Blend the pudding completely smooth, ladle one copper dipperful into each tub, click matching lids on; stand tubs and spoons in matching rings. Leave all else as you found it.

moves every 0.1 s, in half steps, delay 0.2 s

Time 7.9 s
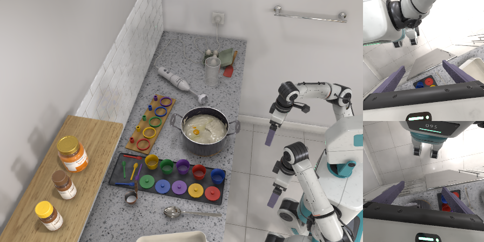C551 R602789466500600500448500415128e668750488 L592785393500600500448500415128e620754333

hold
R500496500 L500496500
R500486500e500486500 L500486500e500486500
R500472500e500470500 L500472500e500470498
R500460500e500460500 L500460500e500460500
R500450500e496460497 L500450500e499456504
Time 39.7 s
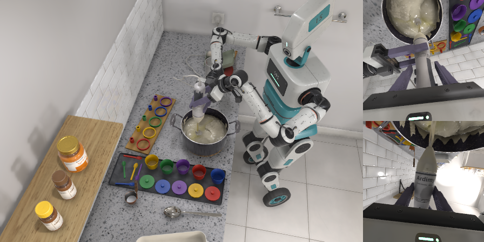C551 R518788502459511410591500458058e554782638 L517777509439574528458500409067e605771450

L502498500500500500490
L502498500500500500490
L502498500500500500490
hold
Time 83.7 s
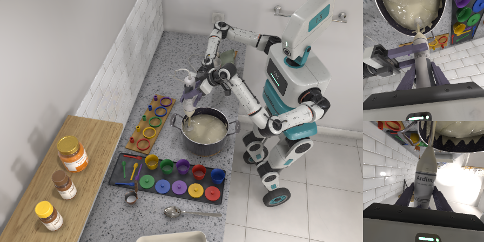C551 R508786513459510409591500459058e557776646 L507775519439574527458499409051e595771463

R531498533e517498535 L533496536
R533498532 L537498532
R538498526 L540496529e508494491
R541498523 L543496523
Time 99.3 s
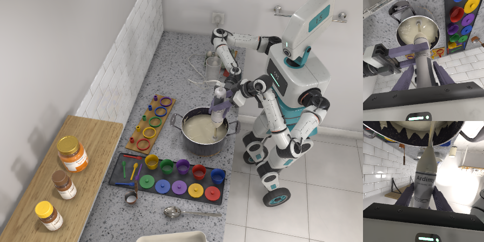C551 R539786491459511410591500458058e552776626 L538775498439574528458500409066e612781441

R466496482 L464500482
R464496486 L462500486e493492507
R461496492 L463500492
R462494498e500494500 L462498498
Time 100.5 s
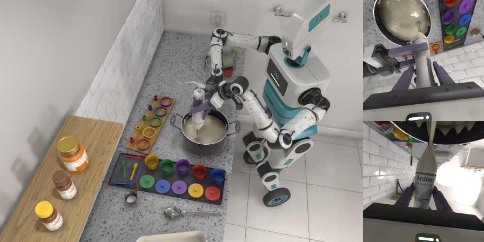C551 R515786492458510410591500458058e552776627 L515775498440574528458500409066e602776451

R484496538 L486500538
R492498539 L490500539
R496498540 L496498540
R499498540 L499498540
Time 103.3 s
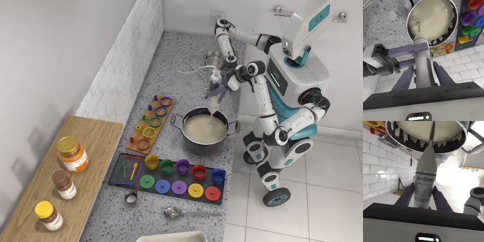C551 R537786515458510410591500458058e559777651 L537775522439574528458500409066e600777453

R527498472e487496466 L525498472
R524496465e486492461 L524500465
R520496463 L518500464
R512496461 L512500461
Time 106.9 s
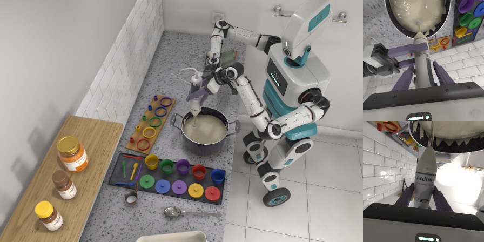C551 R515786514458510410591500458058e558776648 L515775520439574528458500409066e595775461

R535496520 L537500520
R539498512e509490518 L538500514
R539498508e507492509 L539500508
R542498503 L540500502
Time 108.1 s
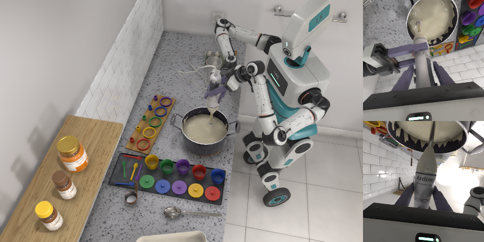C551 R537786516458510410591501458058e559777651 L536775522439574528458500409066e600778454

hold
hold
R509496495 L507498495
R516496488 L514498488
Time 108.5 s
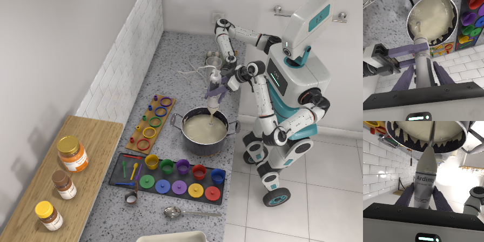C551 R536786516458510410591500458058e559777651 L536775522439574528458500409066e600777454

R524496478 L522500479
R525496470 L525500472
R524498465e486492463 L524500467
R518498464 L518500464e534496465
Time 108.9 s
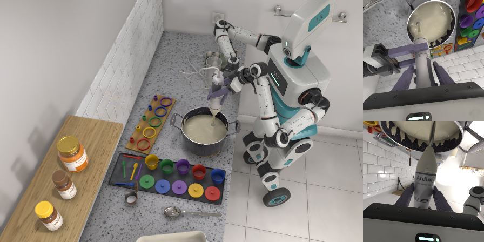C551 R541786511458510410591501458058e557777646 L540775518439574528458500409066e602778451

R512496461 L512500461e538490464
R506494461 L508498461e533492471
R502496462 L502498462
R496496463 L496500461
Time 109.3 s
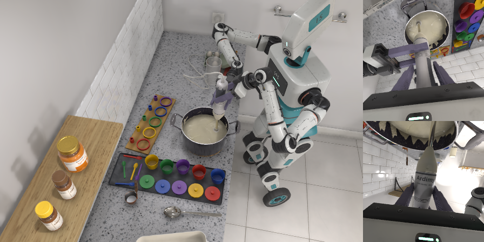C551 R543786503458511410591500458058e554775637 L543775510439574528458500409066e610778444

R490496462 L490500460
R486496463 L486500461
R481496467 L481500467
R479496470 L475500470
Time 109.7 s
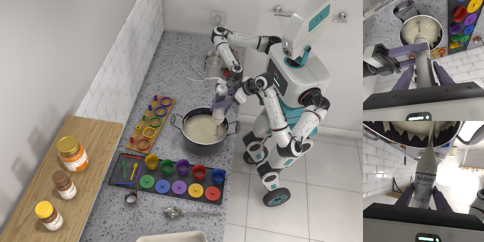C551 R541786494458511410591500458058e553776628 L541775501439574528458500409066e613779440

R474496473 L470498473
R469496477 L469500477
R464496482e500494488 L466500482
R463496488 L464500486
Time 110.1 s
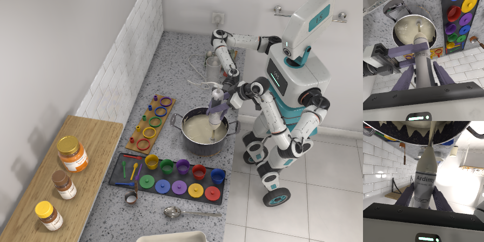C551 R535786488458511410591500458058e552776623 L535775495439574528458500409066e613780440

R462496494 L463498492
R462498498 L462498496
R461498504 L461498504
R460496508 L460498508
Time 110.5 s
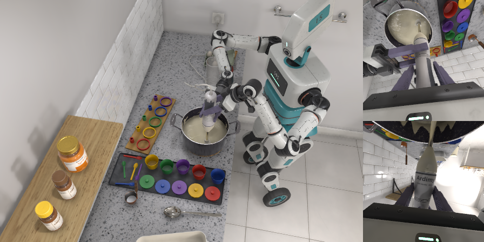C551 R527786486458510410591500458058e552776622 L526775493440574528458500409066e610779443

R461496514 L463500514
R465496519 L467498519
R468496525 L468498523
R471496528 L471498528
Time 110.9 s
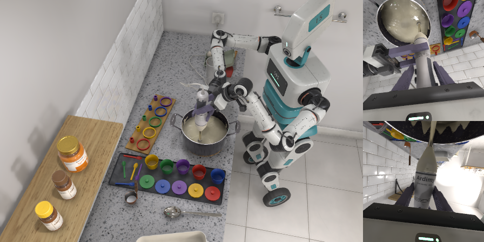C551 R518786489458510410591500458058e552776624 L518775495440574528458500409066e605778448

R477496531 L475500530
R480496535 L480498533
R486496538 L486498536
R490496539 L490498539
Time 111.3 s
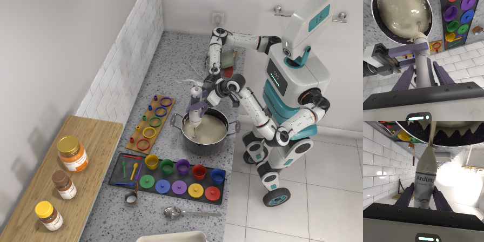C551 R512786495458510410591500458058e553776630 L512775502439574528458500409066e600776454

R494496539 L494498539
R500496538 L499498540
R506496539e512484538 L507500542
R512496538e512486536 L512500538
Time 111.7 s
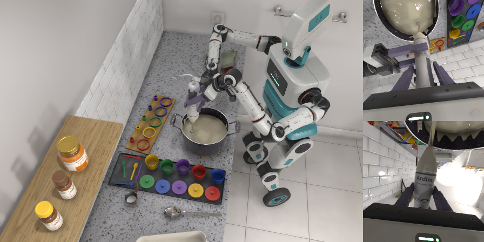C551 R511786504458510410591500458058e555776638 L511775510439574528458500409066e597775458

R516496537e513492534 L516500537
R521498534e513498534 L521500536
R525498532 L525498532
R530496527 L530498529
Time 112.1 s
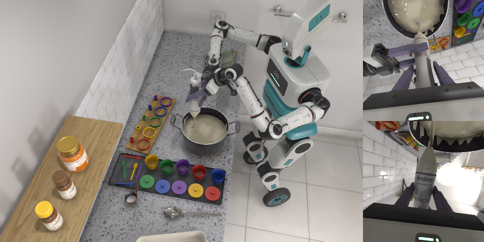C551 R514786512458510410591500458058e557775646 L514775519439574528458500409066e595775460

R535496524 L535500524
R538496518 L538500518
R539498512 L538500514e508496489
R539498508 L541500509
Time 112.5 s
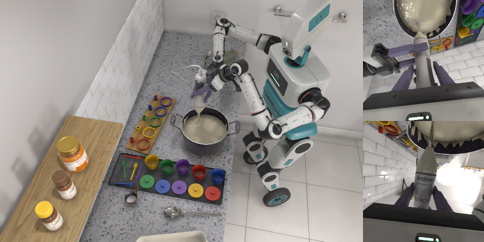C551 R521786517458510410591501458058e560776653 L521775524439574528458500409066e596775460

R542496503 L540498502
R541496499 L541500499
R540498492 L540500492
R538498488 L538500490
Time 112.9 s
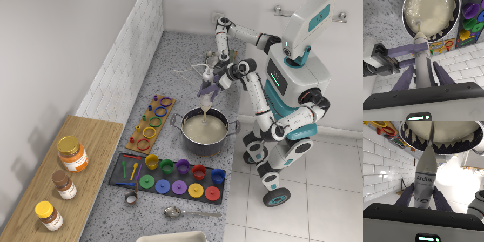C551 R530786518458510410591501458058e561776654 L529775525439574528458500409066e598775457

R533496487 L530500489
R522496489 L522500489
R511496494 L511498494
hold
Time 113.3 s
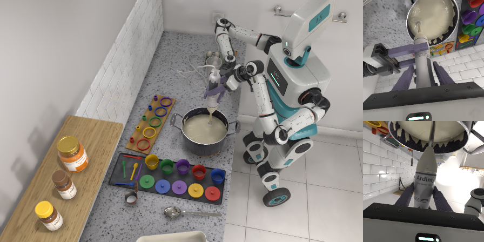C551 R536786516458510410591501458058e559777652 L536775522439574528458500409066e601776453

hold
hold
R507498495 L507500495
R514498488e494494485 L514500488
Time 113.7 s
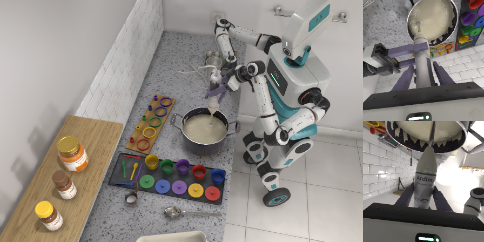C551 R537786516458510410591500458058e559777651 L536775522439574528458500409066e601776453

R522496477e490490474 L522500479
R525496470 L525500470
R524496465 L522500465
R518498464 L518500464
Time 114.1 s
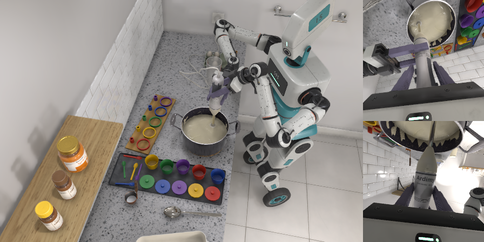C551 R540786511458510410591501458058e557776646 L540775518439574528458500409066e604777449

R512496463 L512500463
R508496461 L508498461
R502496460 L502500460
R496496461e492496460 L497500459
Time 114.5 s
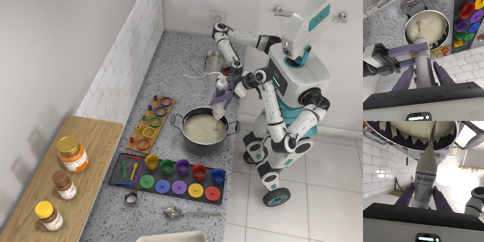C551 R543786503458511410591500458058e554776637 L543775510439574528458500409066e609779444

R490496464e496490465 L490500462
R487496466e495498467 L486498463
R481496467e497500471 L481500467
R477496468 L477500470
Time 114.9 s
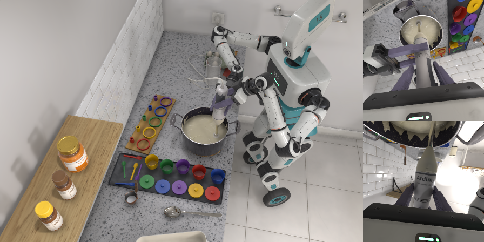C551 R541786494458511410591500458058e553775628 L541775501439574528458500409066e612780441

R472498473 L472500473
R469494479 L469498477
R466496484 L466500482
R463496488 L464500486
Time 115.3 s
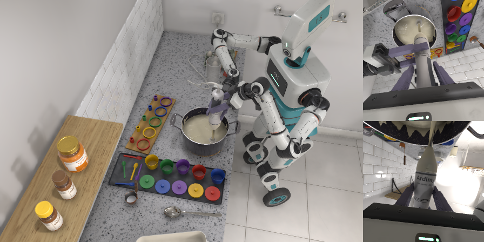C551 R535786488458511410591500458058e552775623 L535775495439574528458500409066e612781441

R461498492 L461498492
R462498498 L460498498
R461496504 L461498502
R460496510 L462498508
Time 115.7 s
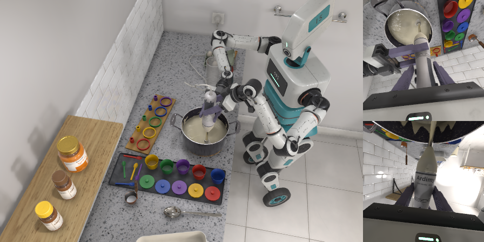C551 R527786486458510410591500458058e552776622 L526775493440574528458500409066e609780444

R463496514 L464498512
R467496519e502488514 L465500519
R468496523 L468500523
R469494527 L471498526
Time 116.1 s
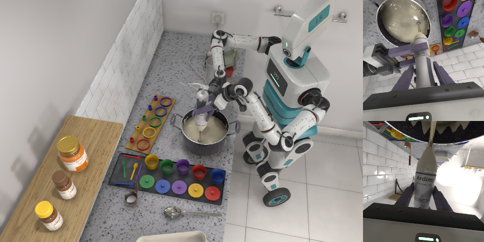C551 R518786489458510410591500458058e552776625 L518775495440574528458500409066e604778449

R474498532 L476498533
R480496535 L480498535
R486496536 L484498536
R490496537 L490498539
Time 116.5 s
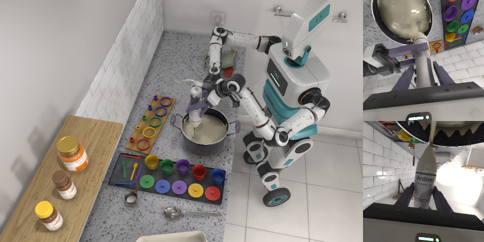C551 R512786495458510410591500458058e553775630 L512775502439574528458500409066e600777454

R494496539 L496500540
R501496541 L499500540
R508496540 L505498541
R512496538 L512498540e497492508
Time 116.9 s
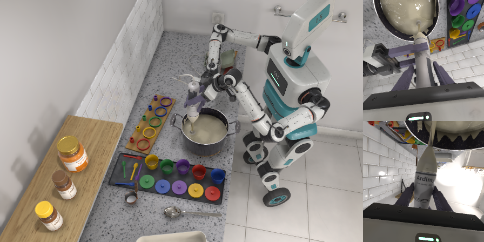C551 R511786504458510410591500458058e555776638 L511775510439574528458500409066e596776459

R516496537 L518500537e497494506
R521496534 L523498534
R525496530 L525500530
R530496529 L530500529
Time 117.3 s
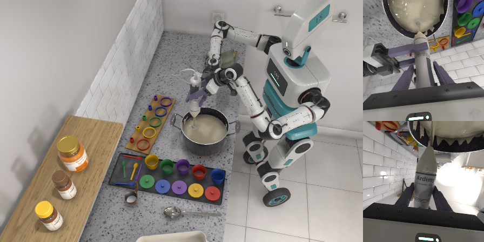C551 R514786512458510410591500458058e557776647 L514775519439574528458500409066e595775460

R533496524 L535500524
R536498518 L537498520
R539498512e509492518 L538498514
R541498509 L539500508
